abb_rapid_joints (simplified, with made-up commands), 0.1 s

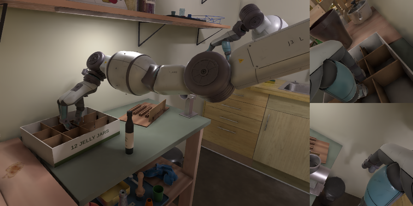R joints 82 35 -56 118 36 -98 62, 698 -59 272, 0 0 -100, 100 0 0, 119, tips 21 -14 152, 30 130 154, 6 130 155. L joints 78 24 -14 38 -16 -94 91, 855 627 61, -5 7 -100, 23 -97 -8, 0, tips 21 -48 153, 30 -67 154, 6 -67 154. Torso joints 465. Base. Camera 159 853 408, 69 -64 -34, -66 -75 5
T_ROB_R: MoveAbsJ [82.1,34.7,-56.3,118.3,36.3,-98.3,61.8], v10, fine, tool0;
T_ROB_R: g_MoveTo 119.0;
T_ROB_R: Set_thumb [21.3,-13.5,151.9];
T_ROB_R: Set_index [30.0,129.6,153.6];
T_ROB_R: Set_middle [5.7,130.2,154.5];
T_ROB_L: MoveAbsJ [78.2,24.0,-14.2,38.0,-15.8,-93.9,90.7], v10, fine, tool0;
T_ROB_L: g_MoveTo 0.0;
T_ROB_L: Set_thumb [21.4,-48.3,152.7];
T_ROB_L: Set_index [30.0,-66.8,154.2];
T_ROB_L: Set_middle [5.7,-66.8,154.1];
Set_torso [464.6];
Set_base [0.0,0.0,0.0];

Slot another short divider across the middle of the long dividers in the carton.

T_ROB_R: MoveAbsJ [82.1,34.7,-56.3,118.2,36.3,-98.3,61.8], v10, fine, tool0;
T_ROB_L: MoveAbsJ [78.3,23.8,-14.2,37.0,-15.9,-93.0,91.0], v50, fine, tool0;
T_ROB_L: Set_thumb [22.0,-57.3,149.6];
T_ROB_L: Set_index [29.4,-60.0,151.4];
T_ROB_L: Set_middle [6.1,-63.8,153.0];
Set_base [0.1,0.2,0.0];
